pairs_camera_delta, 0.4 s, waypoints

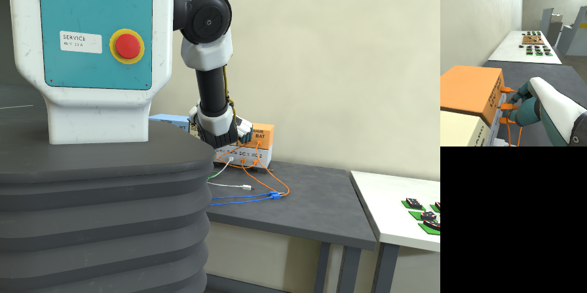R 101 -24 1223, 20 66 72, 91 14 -39, 3, tips 15 32 125, 18 56 126, 6 45 63, -10 43 56, -22 42 51. Base. Camera 395, 6 -97 -23

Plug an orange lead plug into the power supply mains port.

position x=+4 y=+0 z=+7 rotation rx=+1.0 ry=+3.5 rz=+0.3 grip=-3 thumb thumb_x=+1 thumb_y=+17 thumb_z=-5 index index_x=+1 index_y=-16 index_z=-6 middle middle_x=+0 middle_y=+0 middle_z=+0 ring ring_x=+0 ring_y=+0 ring_z=+0 little little_x=+1 little_y=+0 little_z=+0 | base forward=+0 left=+0 turn_left=+0.0
